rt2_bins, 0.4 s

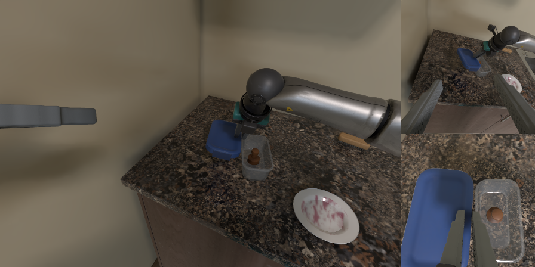R 503 -279 1029, 46 -12 -88, -48 -87 -13, 11. L 340 70 1258, 49 -74 -46, -67 -66 35, 80. Camera 92 -26 1395, 76 -24 -61, -30 -95 0

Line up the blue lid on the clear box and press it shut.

0 127 110 130 135 128 138 255 128 128 128 128 128 128 0
